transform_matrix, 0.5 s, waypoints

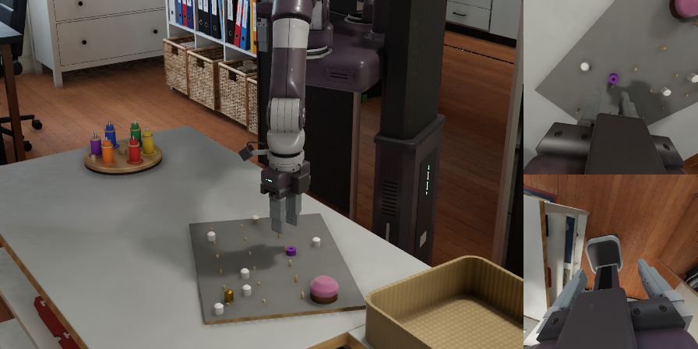R 326 -123 217, 0 0 -100, 0 -100 0, 94. L -123 619 73, 0 -1 -100, 20 98 -1, 34. Base. Camera -808 1871 789, 47 -79 -39, -86 -50 -1
right matrix: 1.000 0.000 -0.001 0.326 0.000 -1.000 -0.001 -0.123 -0.001 0.001 -1.000 0.217; gripper: 0.094
left matrix: -0.980 0.197 0.005 -0.123 0.196 0.980 -0.006 0.619 -0.006 -0.005 -1.000 0.073; gripper: 0.034
base: 0.000 0.000 0.000

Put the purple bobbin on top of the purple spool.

right matrix: 1.000 0.000 -0.001 0.326 0.000 -1.000 -0.001 -0.123 -0.001 0.001 -1.000 0.218
left matrix: -0.991 0.137 0.000 -0.140 0.137 0.991 0.003 0.624 0.001 0.003 -1.000 0.052
